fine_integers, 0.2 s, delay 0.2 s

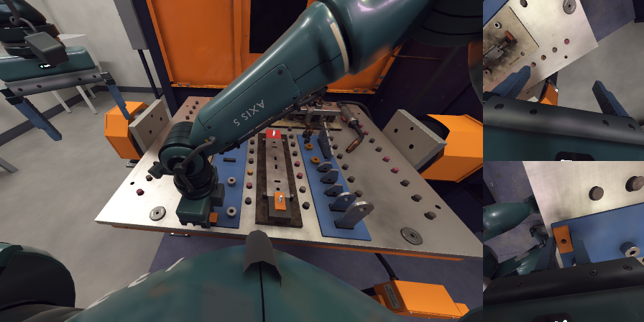R 279 102 22, 0 1 -100, 100 0 0, 28. L 370 334 205, -1 -1 -100, -70 72 0, 110. Base. Head 5 45. Camera 110 7 381, 70 6 -71, 9 -100 0
27866,10198,2195,-22231,-22147,-106,2802,37010,33416,20544,11768,-29031,29,11000,0,0,0,875,7849

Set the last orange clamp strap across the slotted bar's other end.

28128,10129,2801,-22088,-22288,-125,20,37003,33403,20554,11768,-29033,28,11000,-7,-2,0,850,7841
